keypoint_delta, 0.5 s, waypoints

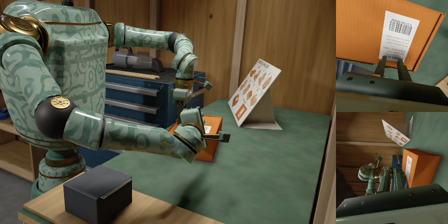R 106 280 851, 28 0 96, 25 96 -8, 12. L 60 345 1025, -1 100 -3, -27 -4 -96, 30. Base. Camera 450, 1 29 96, 100 -3 0

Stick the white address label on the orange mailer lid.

R489476471499499500499499500 L464428568 B500500500
